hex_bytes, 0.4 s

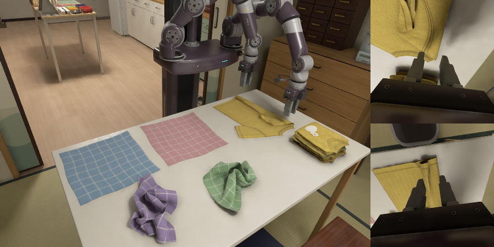R 333 540 1199, -1 100 0, 80 1 60, 30. L 499 573 980, 3 100 -4, 80 0 60, 34. Base. Camera 1420, 2 56 83, 100 -4 0

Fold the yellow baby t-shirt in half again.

7A580C9537FD80E81AB0C7BC80794C7F18687FBAE0800800800
